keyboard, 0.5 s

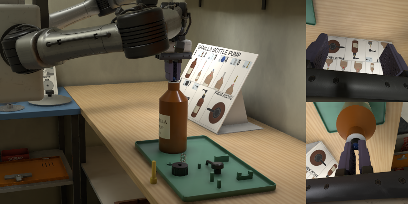R 59 216 1297, 0 100 0, -95 0 -31, 10. L -20 137 1537, 0 100 0, -33 0 94, 94. Base. Camera 443, 0 22 98, 100 -1 0

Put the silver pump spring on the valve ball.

R> z19
